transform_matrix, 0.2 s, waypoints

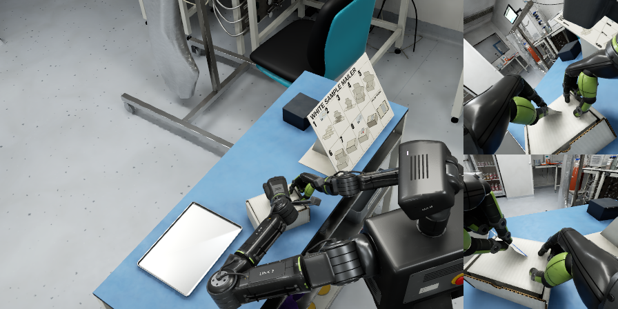R 499 181 92, 5 64 -76, 99 6 11, 16, tips 17 25 124, 15 69 125, 7 43 74, -10 40 66, -21 39 59. L 480 234 153, 40 -10 -91, -91 10 -41, 0, tips 15 -40 124, 17 -50 125, 7 -45 63, -11 -43 55, -22 -42 50. Base. Camera -613 558 1593, 67 -11 -73, -27 -96 -11
right matrix: -0.116 0.992 0.050 0.499 0.763 0.057 0.644 0.181 0.636 0.113 -0.763 0.092; gripper: 0.016; thumb: 0.017 0.025 0.124; index: 0.015 0.069 0.125; middle: 0.007 0.043 0.074; ring: -0.010 0.040 0.066; little: -0.021 0.039 0.059
left matrix: -0.127 -0.906 0.403 0.480 -0.991 0.095 -0.098 0.234 0.050 -0.412 -0.910 0.153; gripper: 0.000; thumb: 0.015 -0.040 0.124; index: 0.017 -0.050 0.125; middle: 0.007 -0.045 0.063; ring: -0.011 -0.043 0.055; little: -0.022 -0.042 0.050
base: 0.000 0.000 0.000

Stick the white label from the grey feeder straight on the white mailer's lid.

right matrix: -0.115 0.992 0.054 0.497 0.777 0.056 0.627 0.180 0.619 0.115 -0.777 0.075; gripper: 0.030; thumb: -0.002 0.010 0.124; middle: 0.007 0.044 0.073
left matrix: -0.121 -0.906 0.405 0.482 -0.991 0.086 -0.103 0.233 0.059 -0.414 -0.908 0.162; thumb: 0.017 -0.056 0.118; index: 0.020 -0.035 0.119; middle: 0.007 -0.044 0.063; ring: -0.010 -0.043 0.056
